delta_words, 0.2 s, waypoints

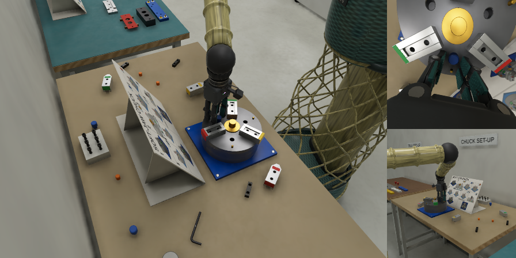R 82 725 689, 0 100 0, -70 0 -72, 35. Base. Camera 832, 1 76 65, 100 -1 0

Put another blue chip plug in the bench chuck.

R right 13 up 48 away 13 tipaway 0 B500500500
